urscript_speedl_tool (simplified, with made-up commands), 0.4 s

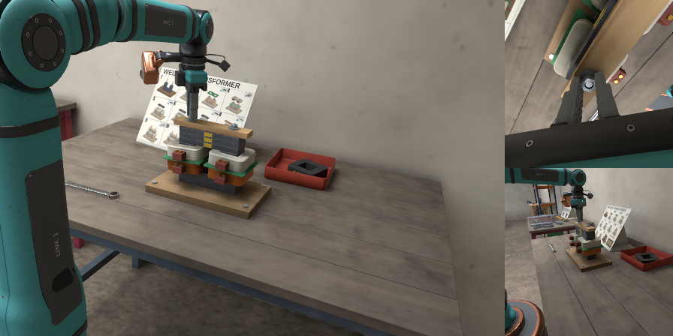R -142 292 1039, 0 100 1, 40 1 -92, 17. Camera 520, 3 39 92, 100 -8 0

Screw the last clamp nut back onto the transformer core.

speedl(in_tool([0.000, 0.000, 0.000, -0.01, 0.00, 1.17]), a=5)
rq_move(226)
